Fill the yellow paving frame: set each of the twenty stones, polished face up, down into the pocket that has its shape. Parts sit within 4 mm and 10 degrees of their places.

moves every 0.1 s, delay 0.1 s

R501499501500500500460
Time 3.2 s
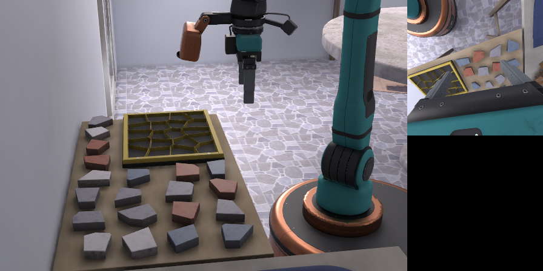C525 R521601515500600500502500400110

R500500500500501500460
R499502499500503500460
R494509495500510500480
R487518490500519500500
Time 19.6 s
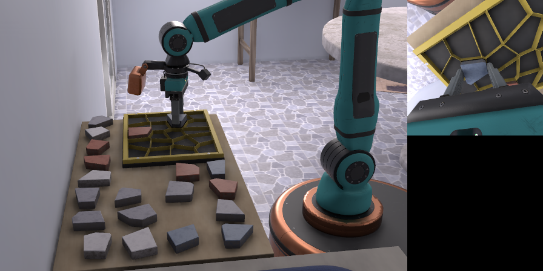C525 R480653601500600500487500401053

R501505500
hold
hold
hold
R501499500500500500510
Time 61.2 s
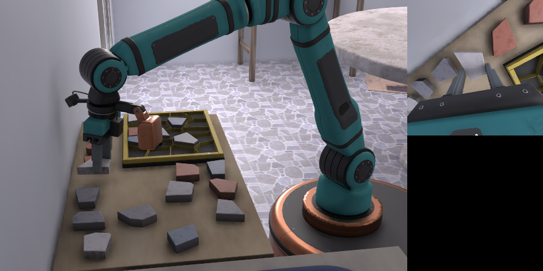C525 R438648527490599503524500597045

R516488525499537500500
R519494530499545500500
R521496532500549500500
R522497533500551500500
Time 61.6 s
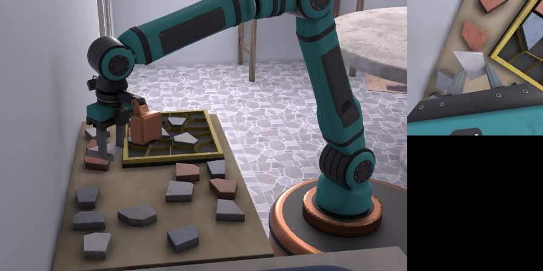C525 R444645536492599507568500574045

R522498533500551500500
R521499532500550500500
R519500529500544500500
R515501523500536500500
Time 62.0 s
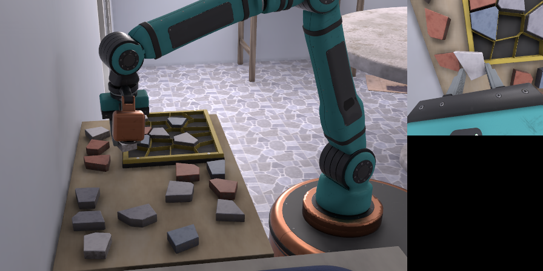C525 R451645548498599510598500518045

R511504516500524500500
R506505509500514500500
R503506504
R501505502
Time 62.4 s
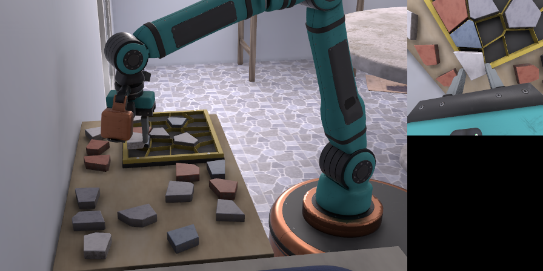C525 R455646553501600510599500489045

R501503501
R501500501500500500500
hold
hold
R501503501
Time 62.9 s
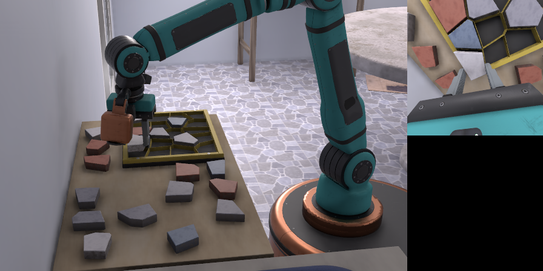C525 R455648553501599510599500487045

R501509501
R501512501
R501512501
R501508501500501500500
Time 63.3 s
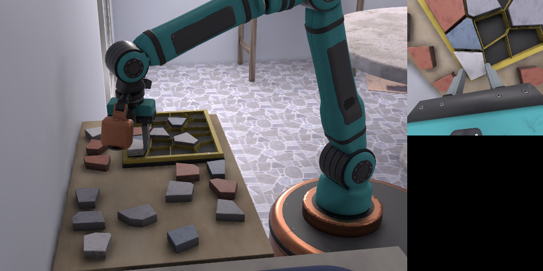C525 R455652553501599510599500488045

R501505501
hold
hold
hold
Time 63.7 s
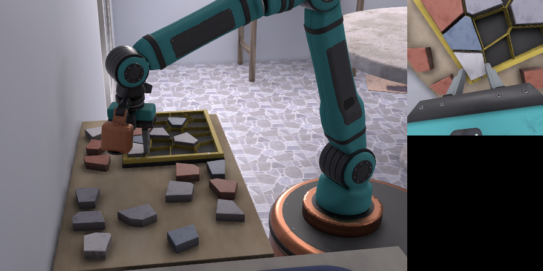C525 R455654553502599510599500487045

R501499500500500500510
R501499500500500500509
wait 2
R500498501
R500494501
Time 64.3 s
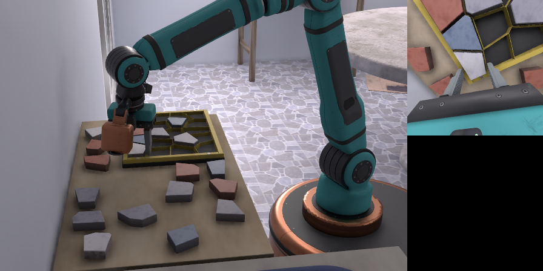C525 R455655553502599510599500487054

R500490501
R497485500500499501500
R490484498499497501500
R475487492497494500500
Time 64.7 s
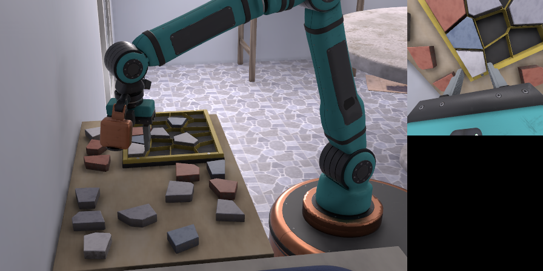C525 R454652553501599510599500487054

R460491487495491500522
R450497484493489500500
R450501484493488501500
R463505489495491501500
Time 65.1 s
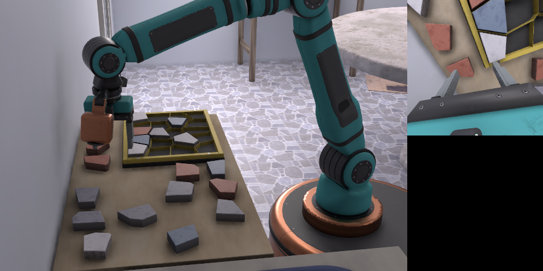C525 R439649548501600504600499499076

R478507494497495501500
R492507498
R498507500499499500500
hold
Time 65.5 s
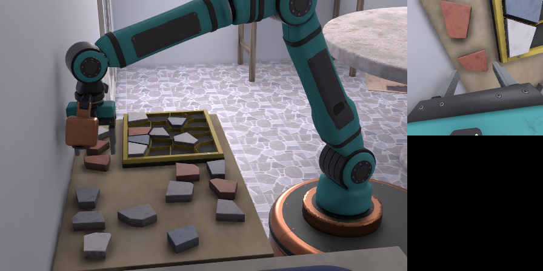C525 R431652545500600500600500506076

hold
hold
hold
R501504500
R501509500
